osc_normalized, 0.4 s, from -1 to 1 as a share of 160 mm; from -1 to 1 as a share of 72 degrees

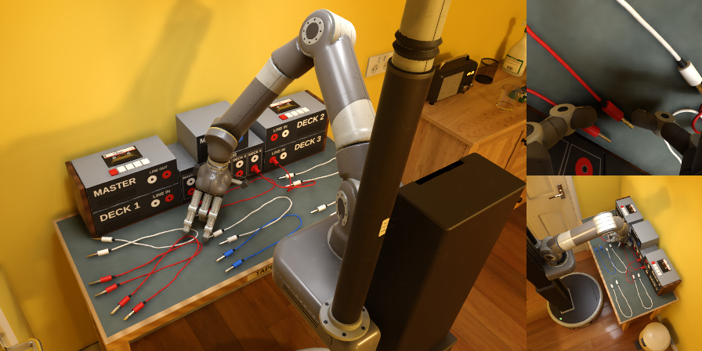R 570 105 12, 7 18 -98, -71 70 7, 41, tips 0 -33 158, 30 123 158, 0 31 160, -30 125 157. Camera -363 570 996, 63 -45 -63, -55 -83 4

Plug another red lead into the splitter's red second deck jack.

[-0.003, 0.003, -0.034, 0.000, 0.000, 0.000, 0.47, 0.000, 0.000, 0.000, 0.000, 0.000, 0.000, 0.000, 0.000, 0.000, 0.000, 0.000, 0.000]
